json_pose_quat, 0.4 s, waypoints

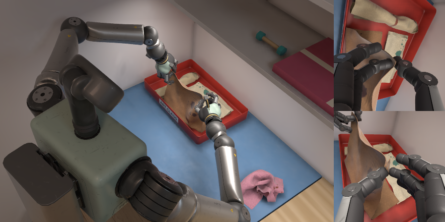R 677 70 185, 63 72 -27, 77 -57 29, 0, tips 0 -11 146, 23 19 146, 0 6 145, -23 20 146. L 705 291 192, 48 4 -88, 87 6 48, 0, tips 0 13 146, 23 -21 147, 0 -2 139, -23 -32 147. Base. Camera -284 -606 1349, 50 47 -73, 69 -73 1
{"right": {"position": [0.677, 0.070, 0.185], "rotation": [0.162, -0.666, -0.436, -0.583], "gripper": 0.000, "thumb": [0.000, -0.011, 0.146], "index": [0.023, 0.019, 0.146], "middle": [0.000, 0.006, 0.145], "ring": [-0.023, 0.020, 0.146]}, "left": {"position": [0.705, 0.291, 0.192], "rotation": [0.167, 0.659, 0.709, 0.185], "gripper": 0.000, "thumb": [0.000, 0.013, 0.146], "index": [0.023, -0.021, 0.147], "middle": [0.000, -0.002, 0.139], "ring": [-0.023, -0.032, 0.147]}, "base": [0.000, 0.000, 0.000]}

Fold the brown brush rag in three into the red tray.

{"right": {"position": [0.666, 0.072, 0.196], "rotation": [0.171, -0.716, -0.342, -0.584], "thumb": [0.000, -0.008, 0.144], "middle": [0.000, -0.002, 0.141]}, "left": {"position": [0.696, 0.292, 0.203], "rotation": [0.160, 0.649, 0.721, 0.182], "thumb": [0.000, 0.008, 0.144], "middle": [0.000, 0.005, 0.135], "ring": [-0.023, -0.033, 0.147]}}
